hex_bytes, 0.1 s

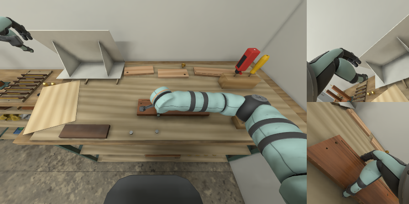R 23 454 325, 1 100 1, 0 -1 100, 81, tips 10 -13 102, 16 94 102, 2 91 104. L -431 163 386, -17 85 50, 28 52 -81, 34, tips 13 -16 105, 18 -62 105, 4 -63 105. Base. Head 0 42. Camera 479, 0 79 62, 100 0 0

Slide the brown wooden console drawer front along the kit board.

8D97E27FE80080080005E800800800800800800800800800800800800800800800939800800800800800800800800800800800800800800
